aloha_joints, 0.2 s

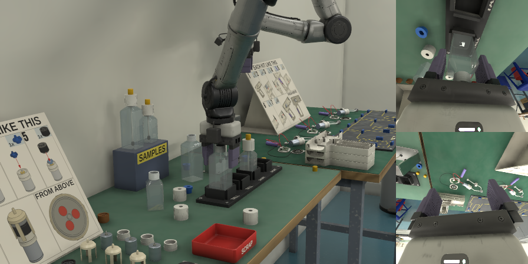R joints -29 10 -15 134 2 -103 18, 196 -193 282, 0 0 -100, 0 -100 0, 94. L joints 19 60 -88 92 37 -38 -52, 221 401 103, -1 0 -100, -94 34 1, 60. Torso joints 670. Base. Camera 65 1759 479, 15 -96 -21, -99 -15 -2
[0.338, 1.055, -1.528, 1.604, 0.648, -0.663, -0.912, 0.64, -0.502, 0.183, -0.259, 2.337, 0.032, -1.806, 0.322, 1.00, 0.670, 0.000, 0.000, 0.000]

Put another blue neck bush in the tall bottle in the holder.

[0.347, 1.102, -1.520, 1.683, 0.646, -0.698, -0.900, 0.64, -0.502, 0.182, -0.260, 2.336, 0.031, -1.805, 0.322, 1.00, 0.670, 0.000, 0.000, 0.000]
